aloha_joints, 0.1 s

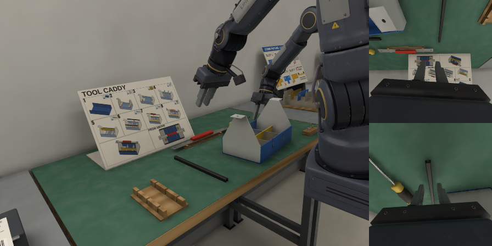R joints -3 56 -29 76 34 57 -124, 563 -220 891, 1 42 -91, -100 0 0, 31. L joints -53 18 -55 118 -17 21 8, 481 220 1068, 50 3 -86, 7 100 7, 22. Torso joints 576. Base. Camera -103 781 1253, 74 -60 -30, -65 -76 -6
[-0.925, 0.315, -0.951, 2.065, -0.297, 0.371, 0.134, 0.20, -0.056, 0.982, -0.498, 1.325, 0.598, 1.001, -2.169, 0.28, 0.576, 0.000, 0.000, 0.000]

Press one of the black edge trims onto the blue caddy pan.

[-0.926, 0.316, -0.951, 2.064, -0.297, 0.372, 0.135, 0.20, -0.056, 0.981, -0.496, 1.327, 0.599, 1.000, -2.169, 0.28, 0.576, 0.000, 0.000, 0.000]
